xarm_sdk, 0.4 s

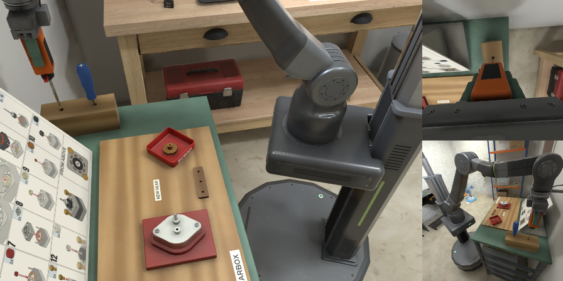R 716 168 1087, 4 3 -100, 42 -91 -1, 42. Base. Camera 178 780 1564, 15 -67 -73, -98 -22 0
arm.set_servo_cartesian([715.8, 167.5, 1087.4, -179.7, -2.9, 24.7])
arm.set_gripper_position(323)
base.move(0.0, 0.0, 0.0)

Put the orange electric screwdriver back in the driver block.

arm.set_servo_cartesian([717.0, 167.9, 1052.1, -179.7, -2.9, 24.7])
arm.set_gripper_position(245)
